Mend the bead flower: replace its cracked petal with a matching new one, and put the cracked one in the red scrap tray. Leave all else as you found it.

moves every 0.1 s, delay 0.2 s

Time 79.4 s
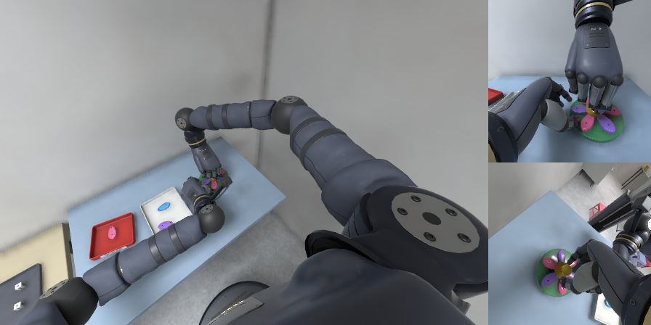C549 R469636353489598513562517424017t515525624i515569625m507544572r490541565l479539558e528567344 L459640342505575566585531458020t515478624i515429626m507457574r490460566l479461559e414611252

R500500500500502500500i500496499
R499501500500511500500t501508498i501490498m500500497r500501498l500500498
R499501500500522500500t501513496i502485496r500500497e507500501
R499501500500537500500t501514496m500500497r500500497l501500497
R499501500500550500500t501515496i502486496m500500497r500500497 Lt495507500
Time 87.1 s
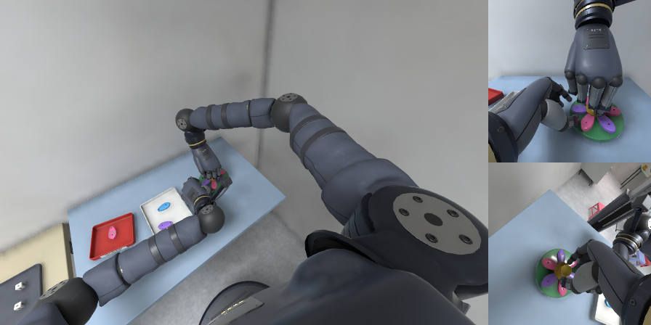C549 R469636353489599513561517423018t515524625i515570626m506543574r490540566l479539560e527565344 L459641342505575566585531458019t515477624i515429626m507457574r490460566l479461559e414611252

R500500501500501500500t500503499i500495499
R499500500500510500500t501508498i502491497m500500498r500500498l500500498
R499500500500522500500t501513496i502486495m500500497r500500497l500500497
R499500500500537500500t501515496i502485495m500500497r500500497l501500497e516502502
R498500501500550500500m500500497r500500497l501501497
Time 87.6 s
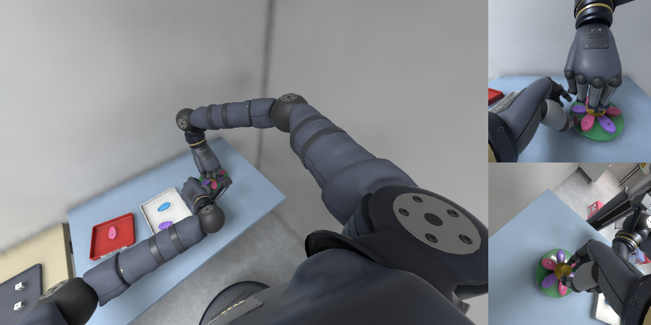C549 R469636353490599514557517419011t515528625i515564626m506543574r490540566l479539559e528565344 L459641342505575566585531458019t515477624i515429626m507457574r490460566l479461559e414611252

R498500501500556500500t502515496m500500497r500500497e530501503
R498500501501557501500m500500497r500500497l500500498
R499500501501557501500m500500497r500500497l500500498
R499500502500557501500e536495500
R499500502500555500500m500500497r500501497l500501498
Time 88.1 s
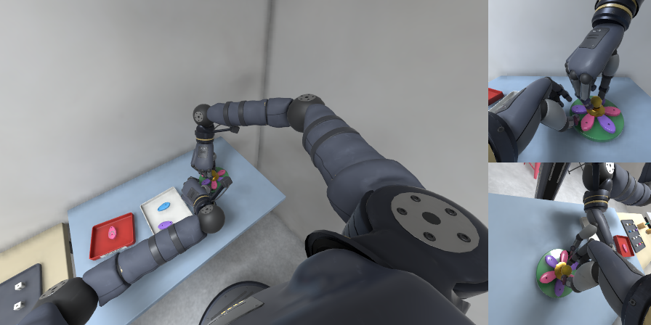C549 R468636353505598517474518405010t515528624i515563625m506544569r490540561l479540555e540566346 L459640342505575566585531458019t515477624i515429626m507457574r490460566l479461559e414611252

R500500502500553500500
R500500502500549501500i502485495m500500497l500501498
R500500502500545501500m500501498r499501499e516486499
R500500501501543500500 Lt495505501
R500500501501542500500e508495499
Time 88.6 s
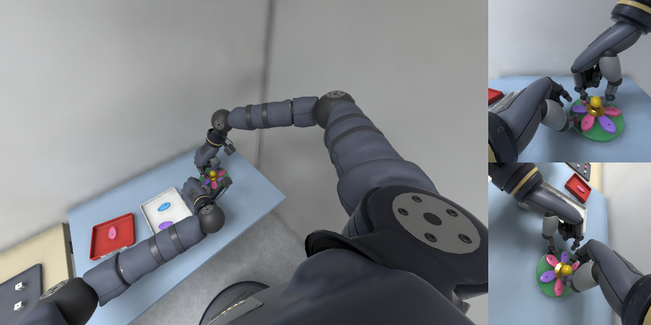C549 R468637353517598505406518471010t515529624i515564625m507544565r490541557l479541552e556564345 L459641342505575566585531458019t515477624i515429626m507457574r490460566l479461559e414611252

R500500501500541500500m500501499r500502499l500501499
R501500501500542500500
R501500501500545500500 Lt496506500
R500500501500547500500 Lt496506500
R501500501500551499500
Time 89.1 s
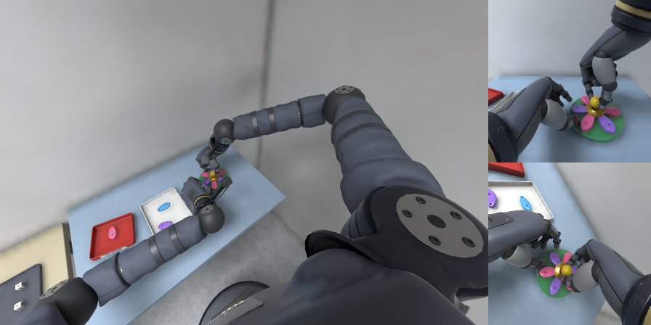C549 R468637353515598492413517546011t515529624i515564625m507545563r490543556l478542551e559561345 L459640342505575566585531458019t515477625i515429626m507457574r490460566l479461559e414611252

R501500501500555499500e474510502
R501500500500557499500 Lt496506500
R501500500501558499500e466509501
R501500500500558499500
R500500499500557499500
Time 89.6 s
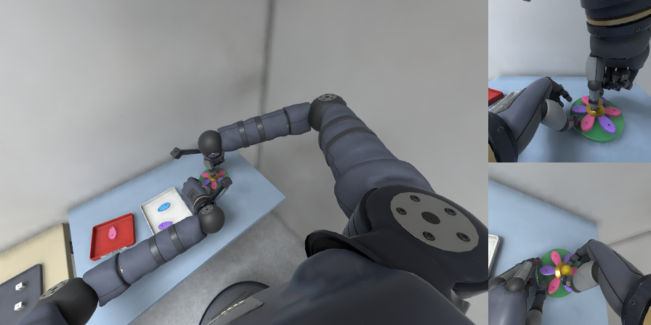C549 R469637353501598482488518598011t515528624i515563625m507545562r490543556l478542550e550567345 L459641342505575566585531458019t515477624i515429626m507457574r490460566l479461559e414611252

R500500499500557499500e470512496
R500500499500556499500
R500499499499545499500
R500500499499532499500e487504497
R500500499500517500500
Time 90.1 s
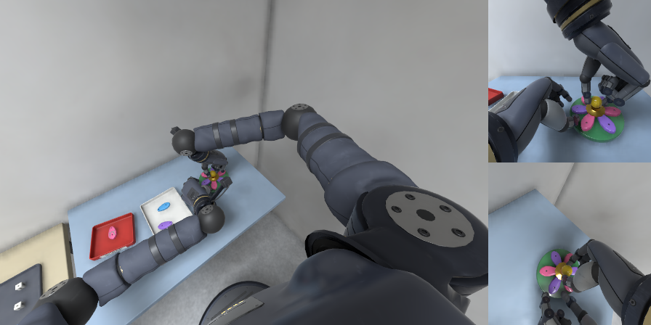C549 R469637353485599492584517551011t514529624i515564625m507545562r490543556l478542550e532574343 L459641342505575566585531458019t515477624i515429626m507457574r490460566l479461559e414611252

R499499500500506500500
hold
hold
Rt502508498i501492498
R499500500499499500500t500501500i500499500
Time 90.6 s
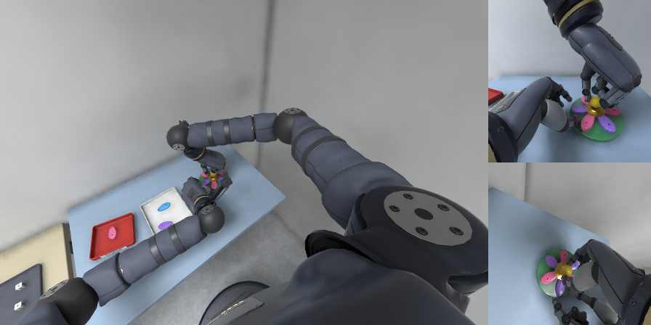C549 R469637353484599495593517532011t514529624i515564625m507545562r490543556l478542550e530574343 L459641342505575566585531458019t515477624i515429626m507457574r490460566l479461559e414611252

R499500501500490500500t500499500i500501500
R499500501500478500500t500497500i500502500
R499500501500462500500t500496500i500503500e515487505
R499500501499450500500t500496500 Lt495505501
R499500501499445500500i500502500m500500501
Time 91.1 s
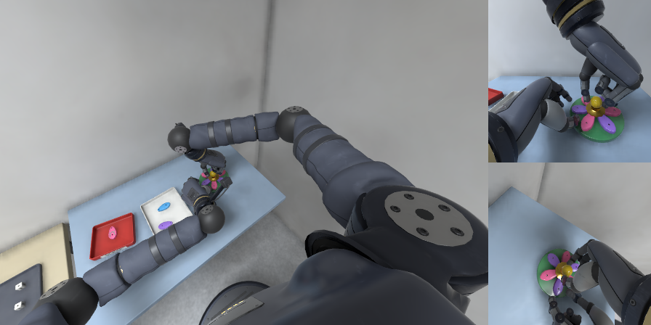C549 R469637353486599490578517560016t514526624i515568626m507545562r490543556l478542550e534572344 L459641342505575566585531458019t515477624i515429626m507457574r490460566l479461559e414611252

R499500501500443500500m500499505r500500503l500499501e531486504
R499500501500443500500t501500500m500499506r500498506l501498505
R498500500500443500500m500500506r500497507l501497505
R498501500500443500500m500500502r500499504l501499506e531489499
R499500500500443500500m500500502r500500502
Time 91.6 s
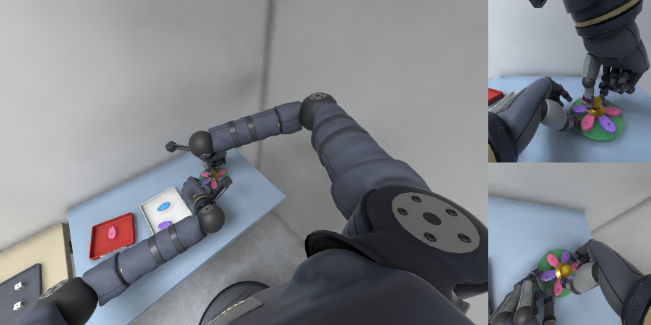C549 R468636353501598482498518598019t514523624i515570626m507544568r490542560l479540554e545565346 L459640342505575566585531458019t515477625i515429626m507457574r490460566l479461559e414611252

R499500499499447501500m500500502r500500502l500500503
R499501499499451501500e513487499
R499500500500454501500m499500502r500500502
R499499501500457500500m499500502r500499501l500500501
R499500500499459500500m500500502r500499501
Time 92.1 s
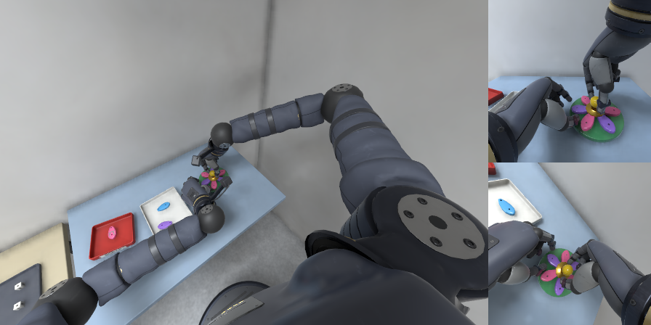C549 R468636353515598491416518552019t515524624i515570626m507544571r490541565l479539559e558559345 L459640342505575566585531458018t515476625i515429626m507457574r490460566l479461559e413611252

R499501500499459500500m500500502 Lt496506500
R500501499500459500500
R500500499500458501500
R500500499500453500500m500500501e487523499 Lt496506500
R501500499500448500500
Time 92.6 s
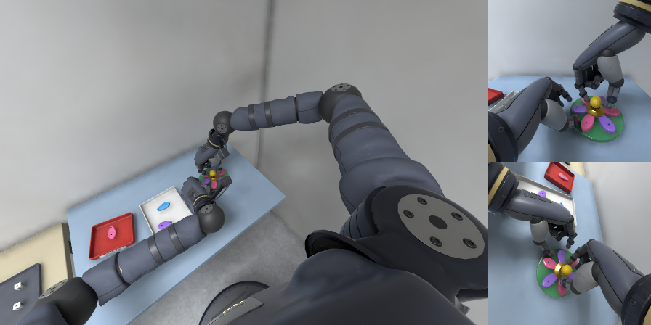C549 R468636353517598505406518471018t515524624i515570626m506544574r490540566l478539560e556561345 L459640342505575566585531458019t515477624i515429626m507457574r490460566l479461559e414611252

R502501499500445500500
R501500499500443500500e466503501
R500500499500442500500
R501500500500442500500
R502500501500443500500e468495498
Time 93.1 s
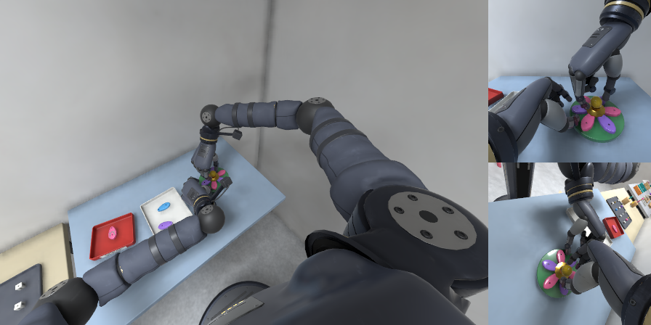C549 R468637352506599516465517408018t515524624i515570626m506544574r490540566l478539560e545568345 L459641342505575566585531458019t515477624i515429626m507457574r490460566l479461559e414611252

R501500502500445500500e470488498
R501500502501455500500
R501500501501468500500
R501500501500483500500 Lt495505501
hold
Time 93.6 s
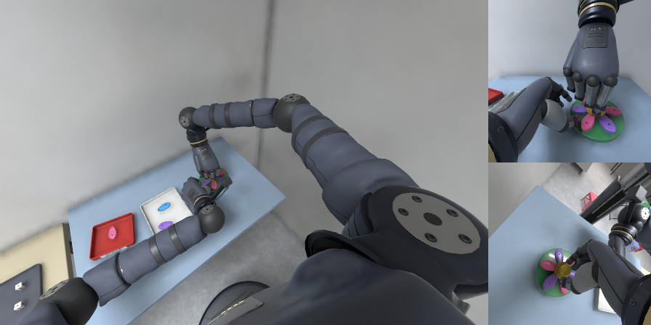C549 R469636353489598514557517420018t515524624i515570626m506544574r490540566l478539560e529565344 L459641342505575566585531458020t516477624i515429626m507457574r490460566l479461559e414611252

R500500501500499499500
Lt495505501
R499501500
Rt500503500i500494499
Rt500505500i500493499
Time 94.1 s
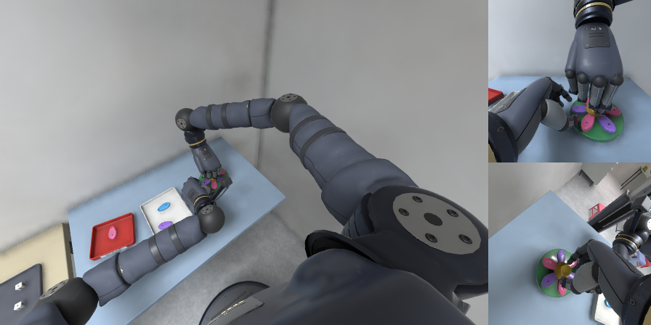C549 R469636353489599513562517423018t515524624i515570626m506544574r490540566l478539560e527565344 L459641342505575566585531458019t515477625i515429626m507457574r490460566l479461559e414611252

Rt500505500i500494500
Rt500504500i500501500
R500500501500502500500t500502499i500497499
R500500501500510500500t501507498i502492498m500500498r500500499l501500499 Lt496506500
R499501500500520500500t501512497i502486496m500500497r500500497l501500497e507500501
